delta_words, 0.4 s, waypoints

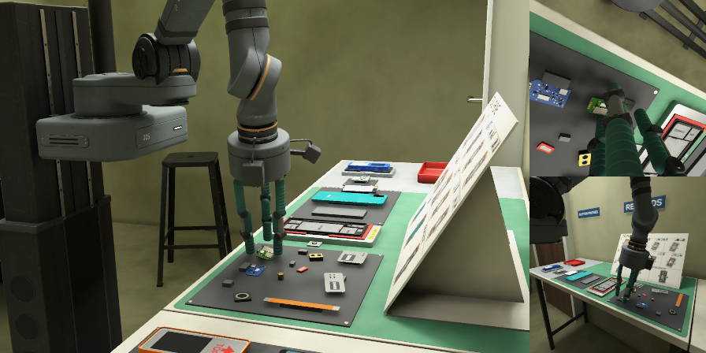R -9 334 976, 3 97 24, -78 -13 62, 40. Base. Camera 358, -1 22 98, 100 3 0

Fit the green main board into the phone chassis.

R left 1 up 25 near 4 B500500500
